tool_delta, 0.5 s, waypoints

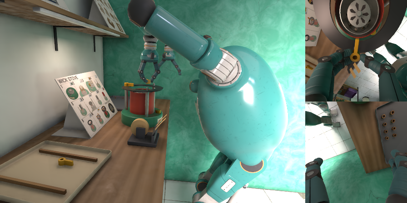R 107 129 1334, 1 100 0, -91 1 41, 126, tips 0 -86 139, 12 85 140, -12 84 140. L -15 130 975, -2 100 0, 94 2 35, 15, tips 0 16 144, 12 -16 146, -12 -16 146. Base. Camera 386, 1 24 97, 100 -4 0

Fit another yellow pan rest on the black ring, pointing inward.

R500500500t500500500i500500500m500500500 L506501521503501498486t500491497i500508497m500507498
